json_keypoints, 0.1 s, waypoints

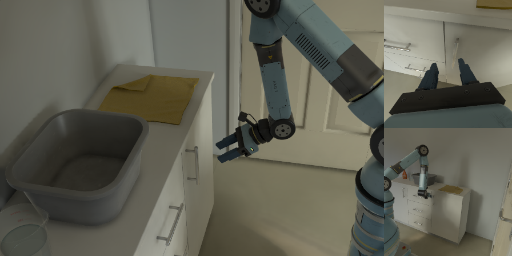R 663 -169 307, 84 17 -52, 30 -94 17, 50. Camera 411 1043 1292, 23 -78 -58, -97 -25 -4
{"arm": {"points": [562.3, -190.0, 369.3, 652.5, -136.5, 301.2, 673.2, -202.3, 312.9]}}

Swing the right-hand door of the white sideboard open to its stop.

{"arm": {"points": [578.0, -175.8, 320.4, 682.0, -140.9, 260.4, 682.1, -210.8, 260.8]}}
